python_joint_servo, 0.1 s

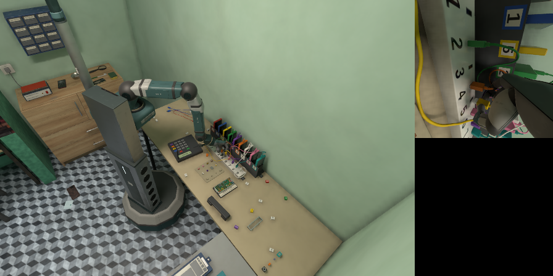R joints 63 80 96 -55 -65, 305 -536 57, -24 -74 -63, 96 -29 -2, 3, tips 19 34 107, 18 60 108, 6 45 62. Torso joints 806. Base. Camera -597 -919 1249, 59 35 -73, 53 -85 1
arm.servo_j([1.101, 1.390, 1.677, -0.953, -1.135])
arm.gripper.move(0.003)
arm.move_thumb(0.019, 0.034, 0.107)
arm.move_index(0.018, 0.060, 0.108)
arm.move_middle(0.006, 0.045, 0.062)
torso.move(0.806)
base.move(0.000, 0.000, 0.000)

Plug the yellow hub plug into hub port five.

arm.servo_j([1.103, 1.406, 1.661, -0.948, -1.137])
arm.gripper.move(0.000)
arm.move_thumb(0.021, 0.059, 0.089)
arm.move_index(0.023, 0.037, 0.092)
arm.move_middle(0.007, 0.045, 0.062)
